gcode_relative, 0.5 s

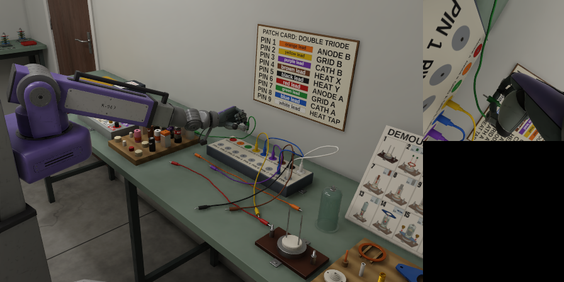R 678 -338 127, 35 -92 -16, 93 35 2, 0, tips 18 37 104, 19 59 103, 7 33 70, -8 29 64, -18 31 57. Base. Camera -468 -1060 708, 71 56 -43, 63 -78 1

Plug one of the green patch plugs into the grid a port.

G91 G1 X-0.7 Y-6.5 Z-20.7 A0.5 B1.1 C-0.5 S0.0
M100 (thumb) 0.5 -2.6 1.9
M100 (index) -0.9 2.7 1.8
M100 (middle) 0.0 0.0 3.0
M100 (ring) 0.4 -0.2 2.1
M100 (little) 0.2 0.0 2.6
